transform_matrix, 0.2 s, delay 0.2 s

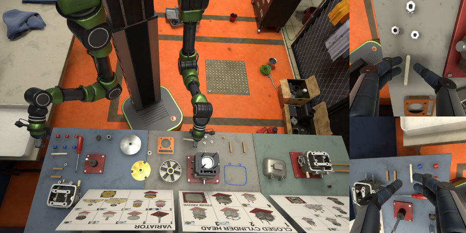R 228 -620 165, 9 -33 -94, -88 42 -23, 20, tips 0 -19 146, 12 17 147, -12 18 147. L 523 43 31, 0 0 -100, 81 -58 0, 22, tips 0 20 146, 12 -19 147, -12 -19 146. Base. Camera 740 -253 1080, -34 23 -91, 48 88 4
right matrix: -0.468 -0.879 0.087 0.228 -0.847 0.419 -0.327 -0.620 0.251 -0.227 -0.941 0.165; gripper: 0.020; thumb: 0.000 -0.019 0.146; index: 0.012 0.017 0.147; middle: -0.012 0.018 0.147
left matrix: 0.583 0.812 -0.001 0.523 0.812 -0.583 -0.003 0.043 -0.003 0.001 -1.000 0.031; gripper: 0.022; thumb: 0.000 0.020 0.146; index: 0.012 -0.019 0.147; middle: -0.012 -0.019 0.146
base: 0.000 0.000 0.000

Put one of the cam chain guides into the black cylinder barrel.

right matrix: -0.468 -0.879 0.088 0.228 -0.847 0.419 -0.327 -0.620 0.251 -0.227 -0.941 0.165; thumb: 0.000 -0.020 0.146; index: 0.012 0.018 0.147
left matrix: 0.583 0.812 -0.001 0.523 0.812 -0.583 -0.003 0.043 -0.003 0.001 -1.000 0.018
